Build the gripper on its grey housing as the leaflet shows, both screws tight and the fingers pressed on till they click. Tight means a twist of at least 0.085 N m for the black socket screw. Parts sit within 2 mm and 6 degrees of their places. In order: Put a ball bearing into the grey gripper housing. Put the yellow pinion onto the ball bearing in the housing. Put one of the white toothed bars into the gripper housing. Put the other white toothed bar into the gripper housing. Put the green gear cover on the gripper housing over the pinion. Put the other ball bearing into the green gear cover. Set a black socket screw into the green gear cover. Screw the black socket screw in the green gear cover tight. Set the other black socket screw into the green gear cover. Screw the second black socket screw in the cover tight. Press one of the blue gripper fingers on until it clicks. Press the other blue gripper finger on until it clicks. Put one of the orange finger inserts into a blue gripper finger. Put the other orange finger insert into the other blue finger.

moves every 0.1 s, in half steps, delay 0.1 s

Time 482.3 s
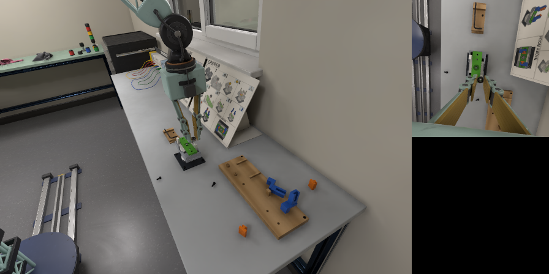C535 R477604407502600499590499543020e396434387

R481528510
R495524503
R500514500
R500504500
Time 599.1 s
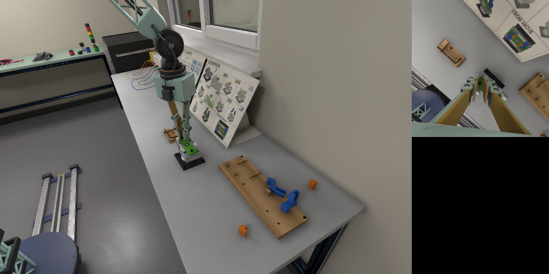C535 R469613422500600500595501469014e396439396

R491500502500420500500
R494502501500420500500
R494500501500430500486
R496500499500462500500
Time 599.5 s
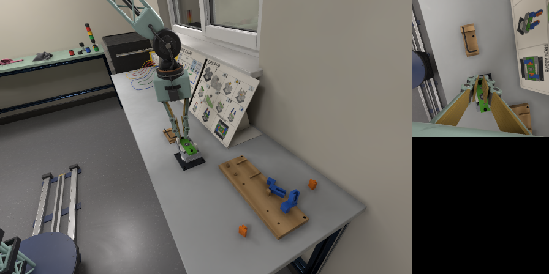C535 R467613422500600500595500530013e395438397

R500500500500500500500
R504500501500542500500
R506500501500570502500
R508500500500582502500
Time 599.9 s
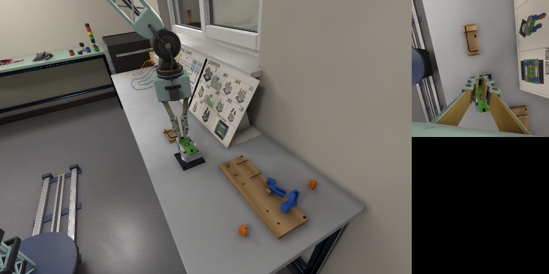C535 R468613422499600500600501504008e396439397

R509500498500584500500
R507500497500582498500
R507500495498580498500
R505500495498580500500
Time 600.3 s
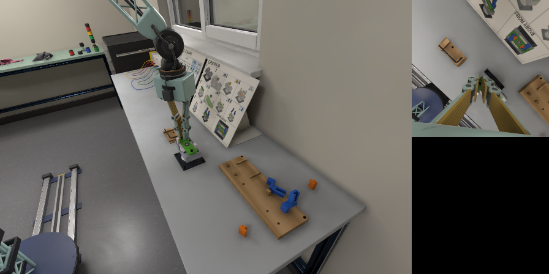C535 R470613422499600501584501445008e397440396

R505500495498582500500
R504500493500584498500
R504500493498584500500
R502500492498586502500
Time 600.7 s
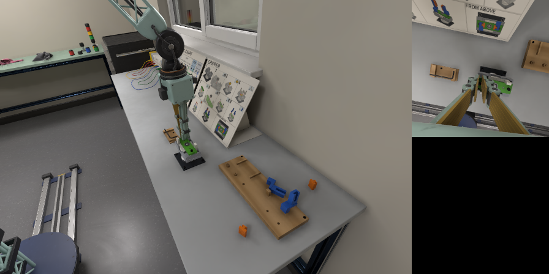C535 R471613421500600501536501407008e397440395

R502500492498584502500
R499500494500568500510
R499500496500534500505
R500500500500490500500
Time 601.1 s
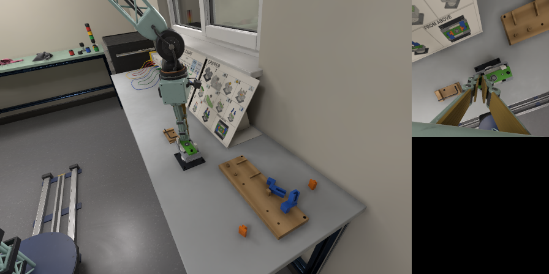C535 R471613419500600501491501400017e397439395

R499502504500450502500
R500502508500424502500
R498502508500414500500
R498502508500414500500
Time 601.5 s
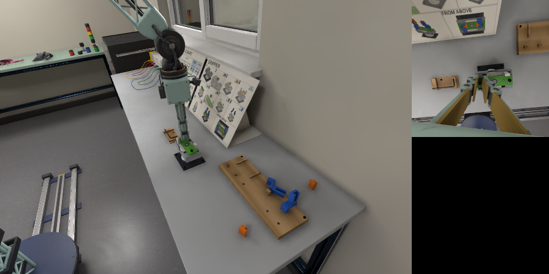C535 R471613421499600500538501407014e397440395

R496502507500416500500
R494502507500416500500
R492502507502418498500
R493502505502418498500
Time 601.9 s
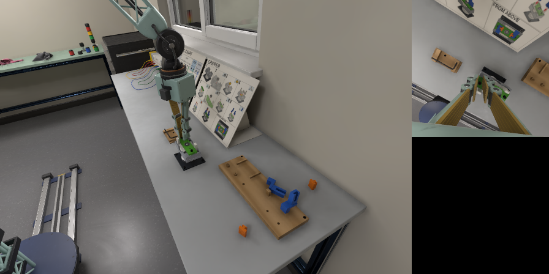C535 R469613422500600501588500453014e396440396

R493502503500418500500
R493502503500418500500
R491502502500418500500
R492502500502418500486
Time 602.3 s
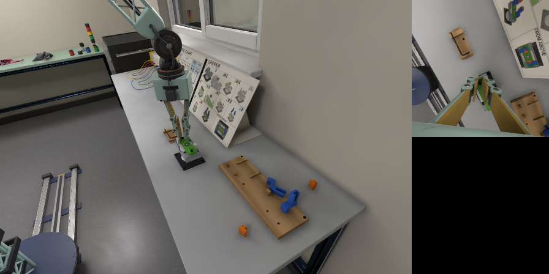C535 R468613422500600500600500505014e396439397

R496502501500442500500
hold
R502502500500518500500
R506500499502556502500
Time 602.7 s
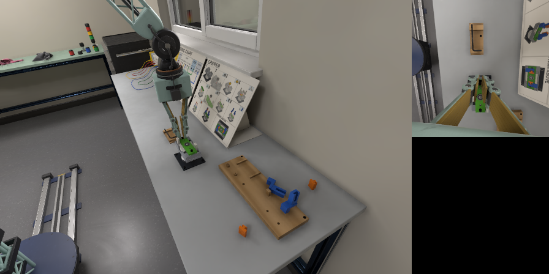C535 R467613422500600500597500525008e395439397

R508500500502578502500
R508502500500582500500
R507502497498584498500
R507502497498582498500
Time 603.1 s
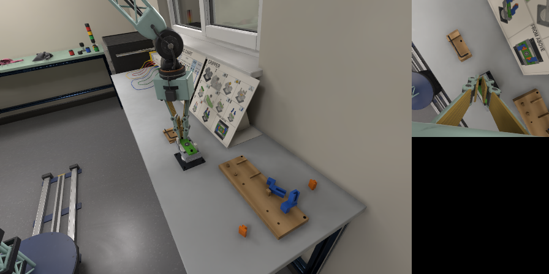C535 R469613422499600500595501468008e396440397

R505502495500582500500
R505502495500582500500
R506502493500584500500
R504502493498584500500
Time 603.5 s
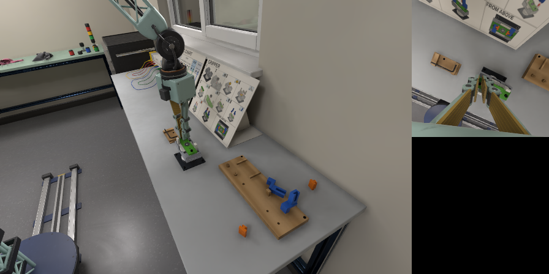C535 R470613421500600501558501419008e397440396

R502502492498584500500
R502502492498584500500
R500502492500582500510
R499502494500556502505
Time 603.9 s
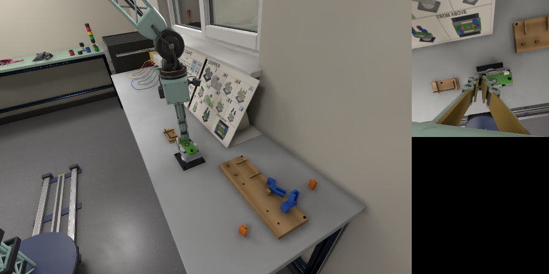C535 R471613420500600501500501400008e397440395

R498502498500518502500
R500502502500472500500
R499504506500436500500
R498504508498416500500
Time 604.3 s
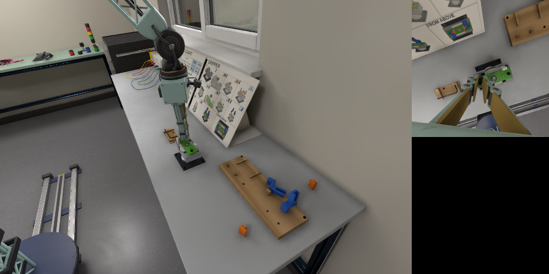C535 R471613420499600501520501402013e397440395

R498502508500412500500
R498502508500412500500
R497502505500414498500
R494502507502416498500
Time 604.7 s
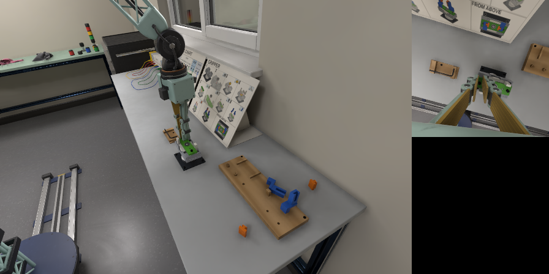C535 R470613421500600500570500428013e397440396

R492502507502418500500
R493502505500420500500
R493502505500420500500
R491502502500418500500
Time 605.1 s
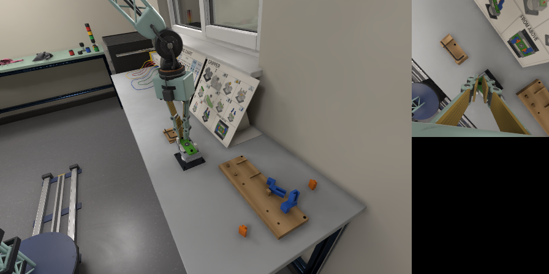C535 R469613422500600500598500480013e396439397

R492502500500418500500
R492502500502424500487
R496502499502454500500
R500502500500492500500
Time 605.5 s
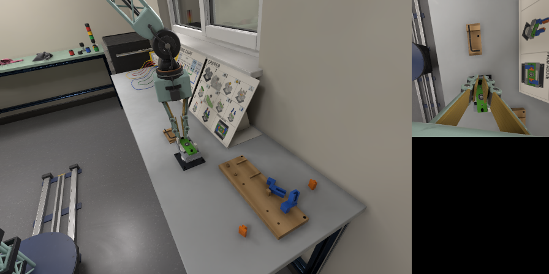C535 R467613422500600501595500531013e395438397

R504502501500536500500
R506502501500566502500
R508502500500580502500
R508502500500584500500
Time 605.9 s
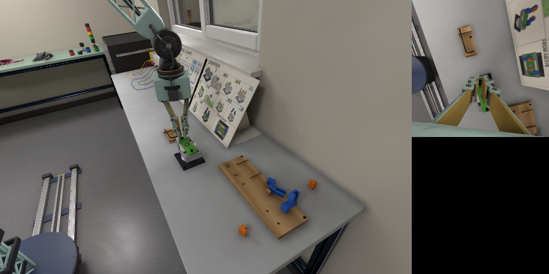C535 R468613422499600500600501492008e396439397

R507502497500584498500
R507502497500582498500
R507502495498582500500
R505502495498582502500
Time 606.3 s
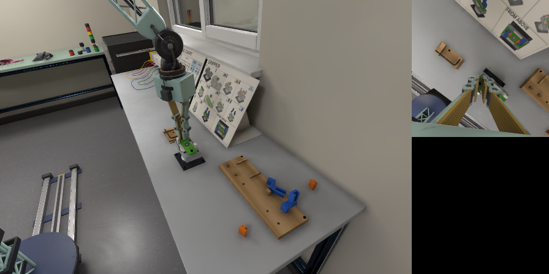C535 R470613422499600500572501430008e397440396

R506502493500584500500
R504502493500586498500
R504502493498586500500
R502504492498584502500
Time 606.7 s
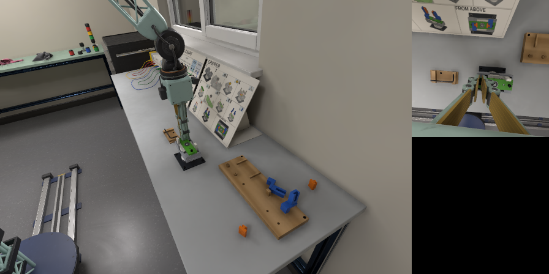C535 R471613420499600501524501403008e397440395

R499502494498574500500
R499502496500544498500
hold
R500504500500502502500
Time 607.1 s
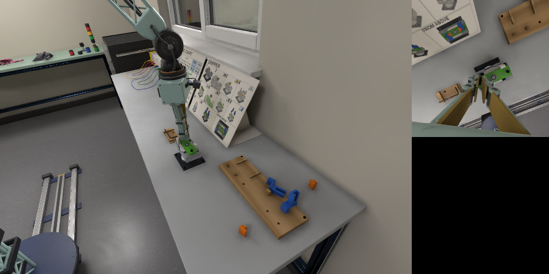C535 R471613419500600501490501401008e397439395

hold
hold
R500500500500500500500
hold
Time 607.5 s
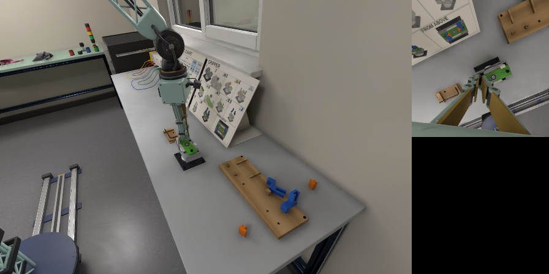C535 R471613419499600500489500401008e397440395

hold
hold
R500502500500498500510
R500502502500490500506
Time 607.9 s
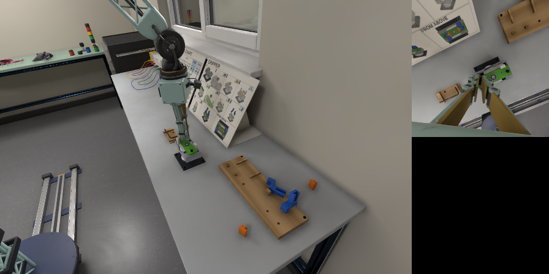C535 R471613419500600500490500401008e397440395

R499504504500460500500
R499504506502432500500
R500504508502416500500
R498504508500414500500
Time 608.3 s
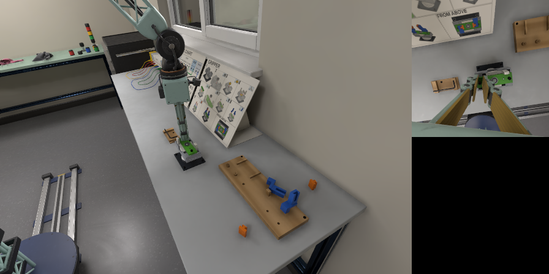C535 R471613420499600501532501405014e397440395

R496504509500414500500
R496504509502416500500
R494504507502418500500
R493504505502418500500
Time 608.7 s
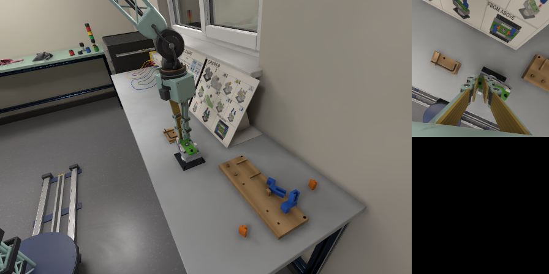C535 R470613422499600500585501448014e397440396

R493504505500418500500
R493504505500418500500
R491504502500418500500
R492504500500418500500
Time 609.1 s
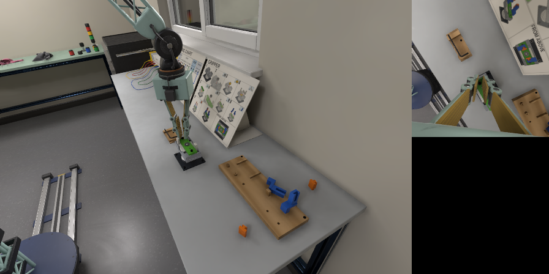C535 R468613422500600500600500507014e396439397

R492504500502428500486
R496504501502462500500
R500504500500502500500
R506504501500542502500
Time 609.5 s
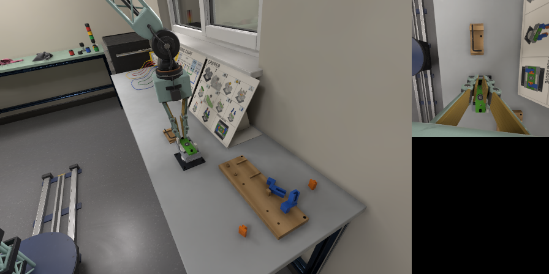C535 R467613423500600500597500525008e395438397

R506502501500570502500
R508502500500584500500
R507502497500586498500
R507502495500584500500
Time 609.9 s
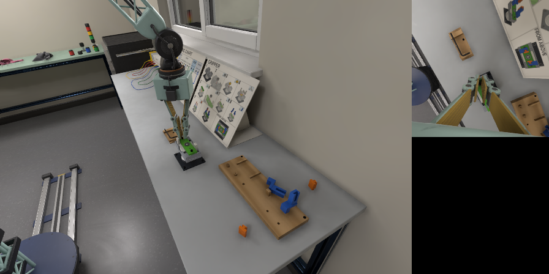C535 R469613423499600500597501474008e396440397

R507502495500584500500
R505502495500584500500
R504502493498584498500
R504502493498586500500
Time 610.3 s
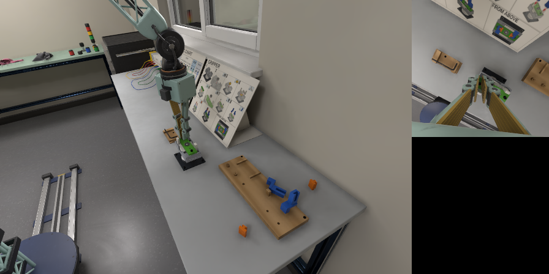C535 R470613422500600501564501423008e397440396

R504502493498586502500
R502502492500588502500
R500502492500588500500
R500502492500572500510
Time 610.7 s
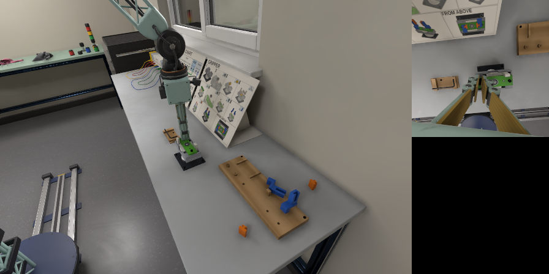C535 R471613420500600501507501400008e397440395

R499502496498538502506
R498502500498514502500
hold
R500504498
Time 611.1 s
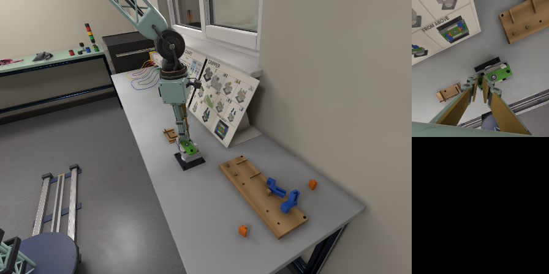C535 R471613420500600500490500401014e397440395

R500504498500500500500
R500504500500484500500
R500504502500452500500
R501504506500428500500
